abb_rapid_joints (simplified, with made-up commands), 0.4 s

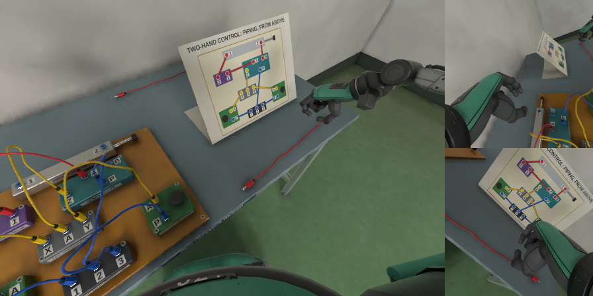R joints 79 88 -89 104 102 -41 -28, 466 -376 901, 0 0 -100, 82 58 0, 6, tips 18 31 106, 18 62 108, 6 43 74, -10 40 66, -21 39 60. L joints 90 99 -68 118 121 -56 -15, 427 314 1134, 12 -28 -95, -82 51 -26, 31, tips 15 -24 124, 23 -70 125, 6 -70 125, -10 -40 66, -21 -39 60. Torso joints 271. Base. Head -11 49. Camera 117 -15 1315, 57 -13 -81, -20 -98 2
T_ROB_R: MoveAbsJ [78.9,87.9,-88.5,104.1,102.5,-40.9,-27.7], v10, fine, tool0;
T_ROB_R: g_MoveTo 6.5;
T_ROB_R: Set_thumb [17.6,31.2,106.5];
T_ROB_R: Set_index [18.2,62.0,107.9];
T_ROB_R: Set_middle [6.3,43.4,74.4];
T_ROB_R: Set_ring [-9.7,40.3,66.2];
T_ROB_R: Set_little [-21.3,38.9,59.7];
T_ROB_L: MoveAbsJ [90.0,99.5,-67.8,117.7,120.8,-55.8,-14.7], v10, fine, tool0;
T_ROB_L: g_MoveTo 30.8;
T_ROB_L: Set_thumb [15.4,-24.2,123.9];
T_ROB_L: Set_index [23.4,-69.9,125.1];
T_ROB_L: Set_middle [6.0,-70.2,125.4];
T_ROB_L: Set_ring [-9.5,-39.8,66.3];
T_ROB_L: Set_little [-21.2,-39.2,59.5];
Set_torso [271.1];
Set_base [0.0,0.0,0.0];
Set_head [-11.4,48.8];

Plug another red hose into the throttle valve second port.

T_ROB_R: MoveAbsJ [77.1,86.7,-89.5,103.2,101.6,-38.5,-28.1], v50, fine, tool0;
T_ROB_R: g_MoveTo 6.4;
T_ROB_R: Set_thumb [17.6,31.1,106.6];
T_ROB_R: Set_index [18.2,62.2,108.0];
T_ROB_R: Set_middle [6.3,43.9,74.3];
T_ROB_R: Set_ring [-9.8,40.7,65.6];
T_ROB_R: Set_little [-21.1,38.9,59.8];
T_ROB_L: MoveAbsJ [90.0,99.4,-67.8,117.7,120.8,-55.8,-14.7], v10, fine, tool0;
T_ROB_L: g_MoveTo 30.6;
T_ROB_L: Set_thumb [15.5,-24.1,123.9];
T_ROB_L: Set_index [23.2,-69.3,125.2];
T_ROB_L: Set_middle [5.9,-70.2,125.3];
T_ROB_L: Set_ring [-9.6,-40.3,65.8];
T_ROB_L: Set_little [-21.5,-39.8,59.0];
Set_base [0.0,-0.2,0.0];
